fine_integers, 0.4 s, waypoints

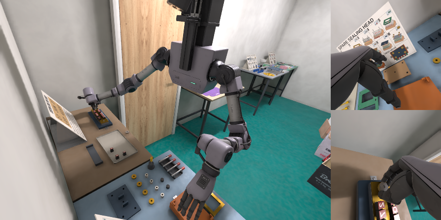R 362 -710 60, 0 0 -100, -67 -75 0, 20, tips 14 26 124, 22 61 125, 5 60 126, -12 43 56, -28 40 51. L 487 386 198, 0 0 -100, -100 0 0, 96, tips 15 12 123, 26 -105 124, 5 -106 125, -16 -106 122, -40 -102 103. Base. Camera 838 516 795, -65 -56 -51, -69 72 8
36190,-71046,5966,29343,-11188,-46,1968,1448,2573,12418,2170,6097,12480,500,5987,12556,-1181,4321,5551,-2778,4029,5052,48669,38584,19799,22220,-22208,6,9600,1502,1199,12308,2592,-10543,12444,500,-10619,12530,-1612,-10634,12168,-3972,-10202,10318,0,0,0

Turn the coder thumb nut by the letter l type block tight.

36224,-70898,5964,29343,-11199,-37,686,1492,2535,12402,2172,6126,12507,500,5996,12555,-1162,4331,5554,-2757,4037,5045,48677,38596,19836,22222,-22206,16,9600,1500,1194,12310,2592,-10540,12445,500,-10616,12531,-1612,-10633,12168,-3972,-10201,10319,12,-20,-1
